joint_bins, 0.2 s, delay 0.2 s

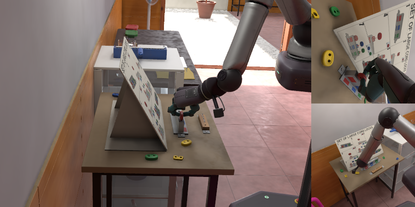R joints -50 54 3 98 95 -53 -81, 481 282 835, 19 -55 -82, 97 22 8, 1, tips 17 35 106, 19 56 108, 7 45 63, -10 41 57, -22 41 51. Torso joints 696. Base. Camera 359 1542 1373, 15 -92 -37, -98 -18 4

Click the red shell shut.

128 128 128 128 128 128 128 0 128 128 128 128 128 128 128 128 128 128 128 128 128 128 128 128 128 128 128
